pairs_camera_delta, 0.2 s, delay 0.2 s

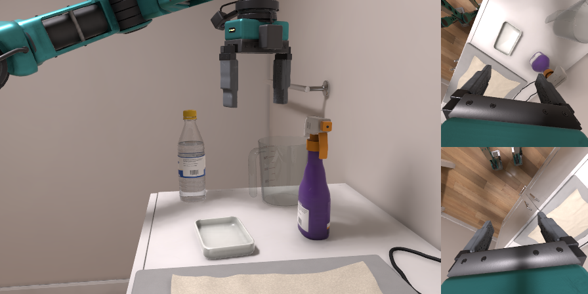R -279 -25 285, 2 98 20, 64 -17 75, 94. L 60 -82 653, 1 98 20, 85 -11 52, 94. Camera 318, -2 -98 -20

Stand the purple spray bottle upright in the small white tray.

R: position x=+0 y=+0 z=+0 | L: position x=+91 y=-6 z=+36 rotation rx=+0.1 ry=+21.4 rz=+3.9
